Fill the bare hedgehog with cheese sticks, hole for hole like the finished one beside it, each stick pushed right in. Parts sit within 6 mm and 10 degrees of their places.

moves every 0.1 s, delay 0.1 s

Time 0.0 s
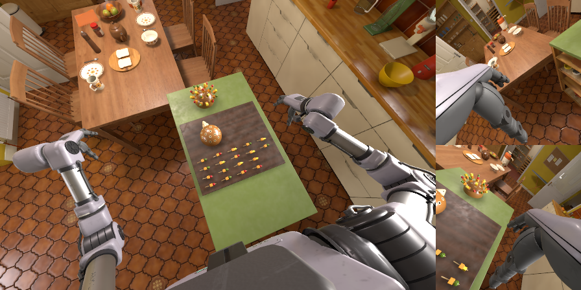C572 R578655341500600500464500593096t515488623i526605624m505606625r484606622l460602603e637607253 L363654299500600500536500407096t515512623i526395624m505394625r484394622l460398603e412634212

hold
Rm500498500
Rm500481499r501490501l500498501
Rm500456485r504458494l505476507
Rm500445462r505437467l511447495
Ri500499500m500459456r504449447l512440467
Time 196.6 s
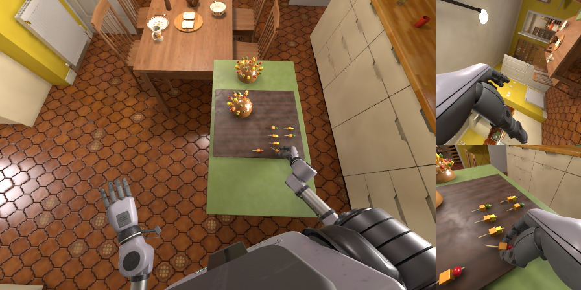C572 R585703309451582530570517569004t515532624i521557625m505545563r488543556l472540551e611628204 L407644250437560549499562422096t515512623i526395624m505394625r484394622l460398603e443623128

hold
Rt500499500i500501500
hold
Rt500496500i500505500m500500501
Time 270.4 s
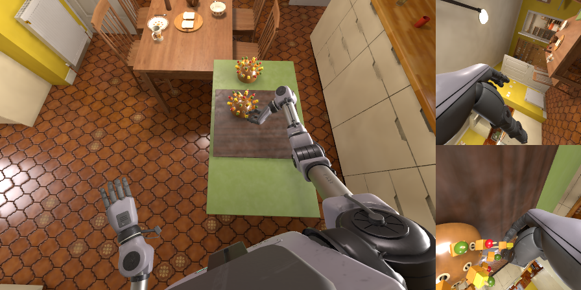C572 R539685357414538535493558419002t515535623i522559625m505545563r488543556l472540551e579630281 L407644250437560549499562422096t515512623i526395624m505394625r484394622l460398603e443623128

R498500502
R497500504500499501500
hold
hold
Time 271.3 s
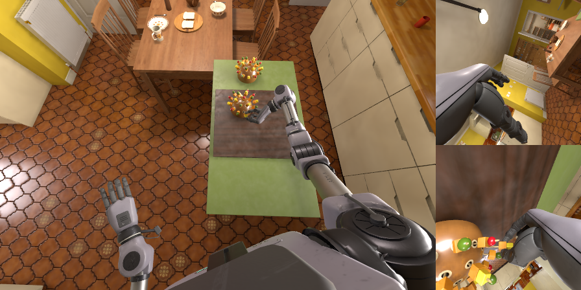C572 R538685358414537534493558419002t515535623i522559625m505545563r488543556l472541550e577629283 L408644250437561549499562422096t515512623i526395624m505394625r484394622l460398603e443623128

R499504506
R499505506500501500500
R499503505
Rt503511497i499488496
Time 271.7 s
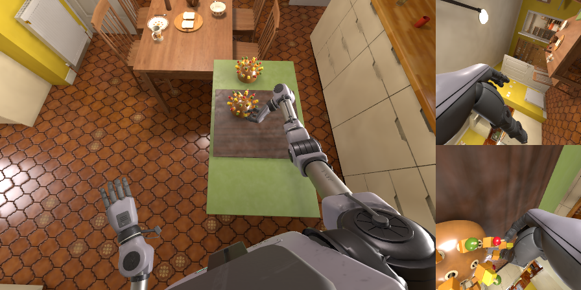C572 R538687360414537535493558419002t514535623i522559625m505545563r488543556l472541550e575627286 L407644250437560549499562422096t515512623i526395624m505394625r484394622l460398603e443623128

Rt505514496i499486495
Rt505516495i499483493
Rt505520493i498479491
R500501502t505522492i498477489
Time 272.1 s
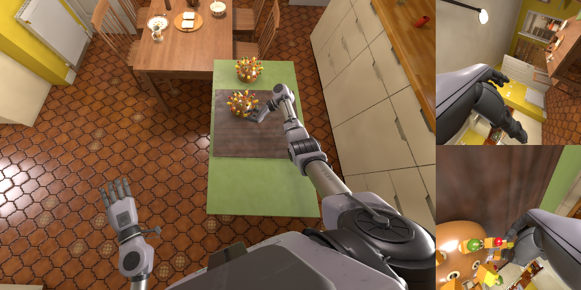C572 R538687361414538535493558419001t514536623i522559625m505545563r488543556l472541550e575627286 L407644250437561549499562422096t515512623i526395624m505394625r484394622l460398603e443623128

R500501504t506523491i498476488
R499502506
R498503508
R498504509
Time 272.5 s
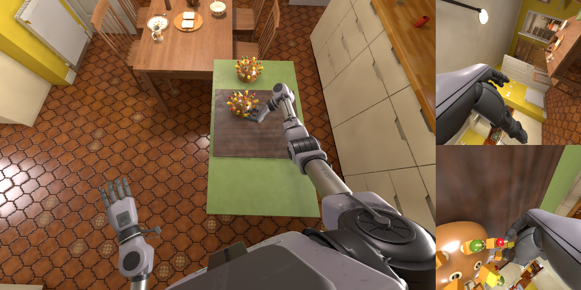C572 R538688362414538534493558419000t512537623i522559625m505545563r488543556l472541550e573625289 L408644250437561549499562422096t515512623i526395624m505394625r484394622l460398603e443622128

R498503509
R498501507
hold
Rt509521491i498475488
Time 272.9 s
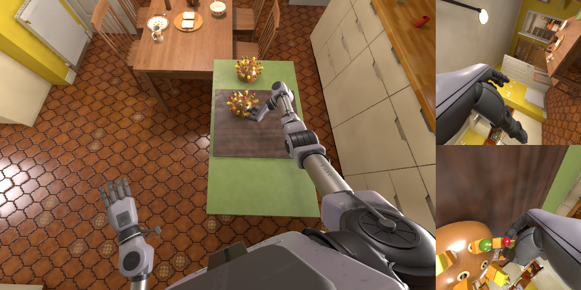C572 R538689363414538534493558419000t512537623i522559625m505545563r488543556l472541550e571622293 L408644250437561549499562422096t515512623i526395624m505394625r484394622l460398603e443623128

hold
Rt507516494i498481492
R499500503t502505499i499493498
R499500502t500499500i500501500
R499500501
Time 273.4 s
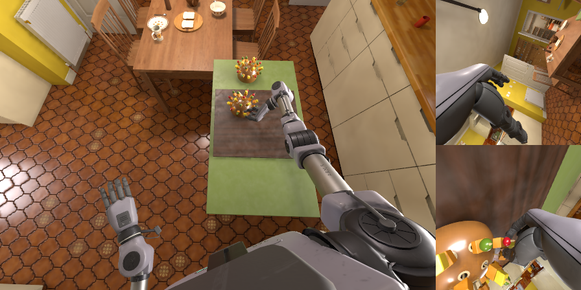C572 R538689364414538534493558419001t511537623i522561625m505545563r488543556l472541550e571622292 L408644250437561549499562422096t515512623i526395624m505394625r484394622l460398603e443623128

R499500499t501499500
R500500498t501499500i500500499
R501499498t500498500i500502500
R503498498t500497500i500503500
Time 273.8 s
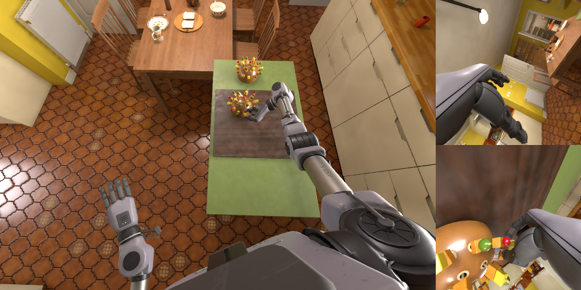C572 R538689363414538535493558419005t512534623i522562625m505545563r488543556l472541550e572624291 L407643250437560549499562422096t515512623i526395624m505394625r484394622l460398603e443623128

R506497496
R509495494t501496500m500499503r500499502l500499502
R513493493t502497500m500500506r500498506l501498505
R516486492500499501500t503497501m500500506r500497507l501498506
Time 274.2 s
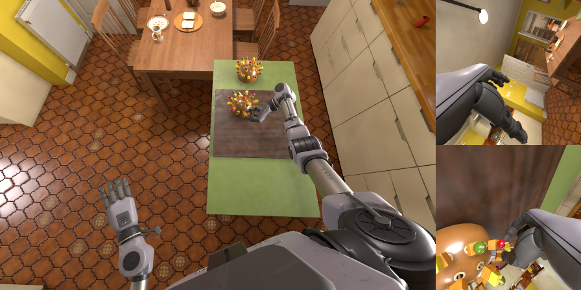C572 R542687361414538535493558419009t512530623i522564625m505544566r488542558l472539552e577626287 L407644250437561549499562422096t515512623i526395624m505394625r484394622l460398603e443623128

R518480492t502496501i500502501m500500506r500498506l501498506
R520477492i500503501m500499505r500499504l500499504
R522475493m500499504r500500503
R523475494i500501500l500500501
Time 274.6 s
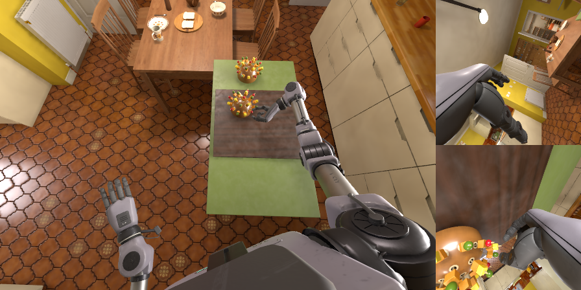C572 R550677357414537534493558419014t514527624i522567626m505543573r489540565l473537558e589627281 L407644250437561549499562422096t515512623i526395624m505394625r484394622l460398603e443622128

R522476496t501499500l500500501
R519479497500500500500
R514484497
R507491498500500500500
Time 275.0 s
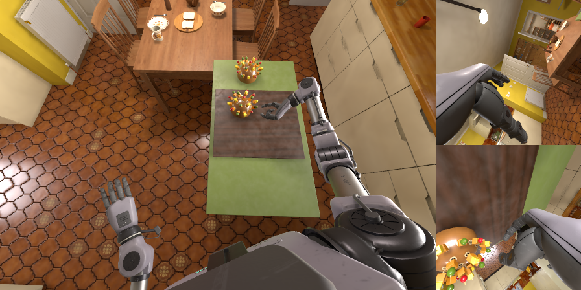C572 R558668356414538534493558419014t515526624i522567626m505543574r489540566l473537559e599624278 L408644250437561549499562422096t515512623i526395624m505394625r484394622l460398603e443622128

Rm500500501
hold
R500500500
hold
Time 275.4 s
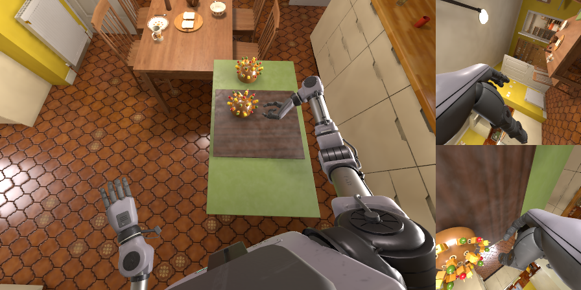C572 R559667356414538534493558419014t515526624i522567626m505543574r489540566l473537559e599623278 L407644250437560549499562422096t515512623i526395624m505394625r484394622l460398603e443623128

hold
hold
hold
hold
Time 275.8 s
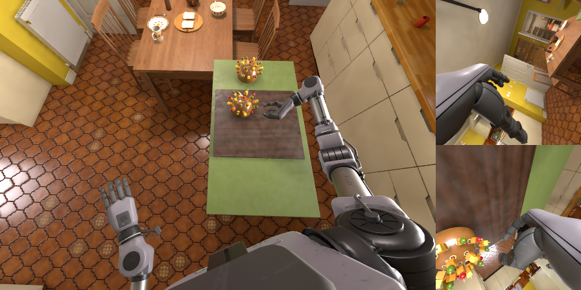C572 R559667356414538534493558419014t515526624i522567626m505543574r489540566l473537559e599623278 L407644250437560549499562422096t515512623i526395624m505394625r484394622l460398603e443623128

hold
hold
hold
hold
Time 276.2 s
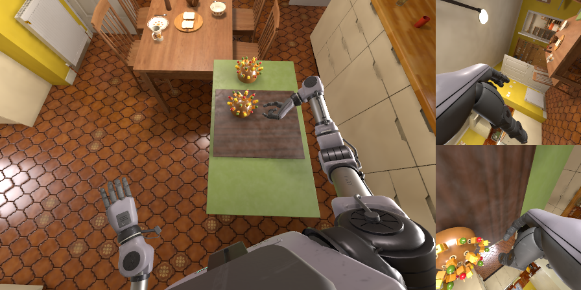C572 R559667356414538534493558419014t515526624i522567626m505543574r489540566l473537559e599623278 L407644250437560549499562422096t515512623i526395624m505394625r484394622l460398603e443623128

done
